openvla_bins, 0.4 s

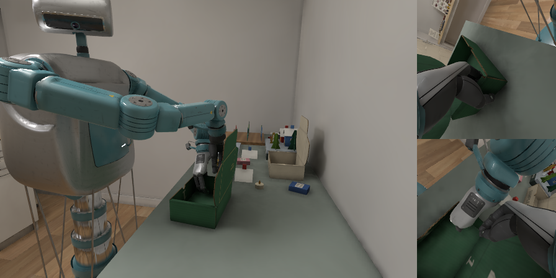R 25 113 843, -6 98 -18, 30 19 93, 0, tips 15 42 124, 21 51 126, 5 49 125. L -10 191 897, 27 91 30, 27 -37 89, 13, tips 15 -35 123, 20 -63 124, 4 -63 124. Base. Camera 412, 1 -97 -23

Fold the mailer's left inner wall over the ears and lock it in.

129 131 130 124 129 129 0 128 126 129 128 129 129 128 128 128 128 128 128 128 128 128 0 128 128 128 128 128 128 128 128 128 128 128 128
